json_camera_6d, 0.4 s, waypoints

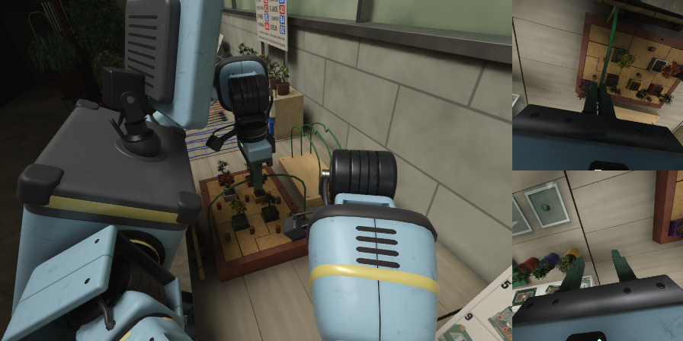R 146 181 445, 8 83 56, -29 -52 81, 51. L 2 28 618, 8 83 56, -29 -52 80, 4. Base. Camera 601, -8 -83 -56
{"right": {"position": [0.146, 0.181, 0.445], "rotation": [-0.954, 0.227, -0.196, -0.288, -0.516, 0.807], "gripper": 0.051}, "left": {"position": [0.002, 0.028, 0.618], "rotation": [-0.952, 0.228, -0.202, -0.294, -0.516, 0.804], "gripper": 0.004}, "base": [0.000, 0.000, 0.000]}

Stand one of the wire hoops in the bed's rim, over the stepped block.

{"right": {"position": [0.146, 0.180, 0.445], "rotation": [-0.954, 0.227, -0.196, -0.288, -0.516, 0.807], "gripper": 0.051}, "left": {"position": [0.003, 0.037, 0.624], "rotation": [-0.953, 0.227, -0.202, -0.294, -0.516, 0.804], "gripper": 0.000}, "base": [0.000, 0.000, 0.000]}
